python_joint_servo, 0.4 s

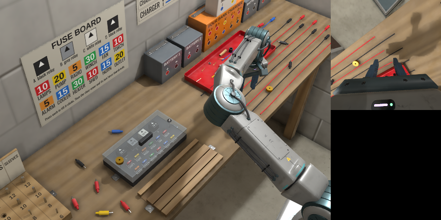R joints 5 71 -85 83 71 88 -50, 472 -418 98, 0 0 -100, 59 81 0, 42. Torso joints 496. Base. Camera 124 705 1150, 37 -59 -72, -84 -54 1
arm.servo_j([0.093, 1.245, -1.477, 1.441, 1.234, 1.528, -0.876])
arm.gripper.move(0.042)
torso.move(0.496)
base.move(0.000, 0.000, 0.000)

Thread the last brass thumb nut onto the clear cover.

arm.servo_j([0.368, 1.270, -1.388, 1.212, 1.228, 1.511, -1.305])
